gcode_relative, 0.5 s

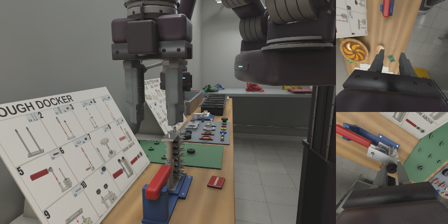R 327 113 192, 0 0 -100, 53 -85 0, 29. L 314 421 263, 0 0 -100, -99 11 0, 42. Base. Camera 246 719 326, 16 -97 -19, -99 -16 -2

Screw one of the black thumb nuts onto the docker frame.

T1 G91 G1 X-0.7 Y1.1 Z-4.8 A0.0 B0.0 C0.0 S23.9
T2 G91 G1 X-0.1 Y-0.3 Z0.1
